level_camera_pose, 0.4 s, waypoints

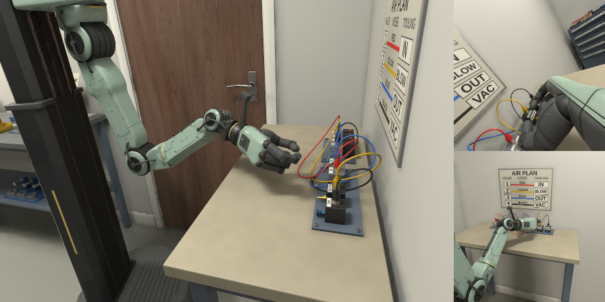R 156 307 658, 93 33 -13, -14 0 -99, 14, tips 22 33 129, 23 80 130, 8 52 89, -14 48 80. Camera 411, -4 39 92, 100 9 0
R539577414593533487486500401014t500500500i500500500m500500500r500500500

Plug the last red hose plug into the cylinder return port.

R519561399589545512516495401015r500501501
